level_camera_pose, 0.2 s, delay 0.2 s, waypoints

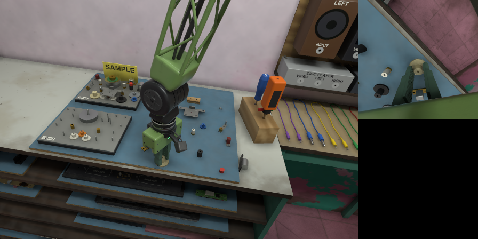R -12 541 475, 0 100 0, -62 0 -78, 22. Base. Camera 556, 5 62 78, 100 -8 0
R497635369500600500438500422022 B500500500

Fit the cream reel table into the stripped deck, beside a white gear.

R497635369500600500438500422000
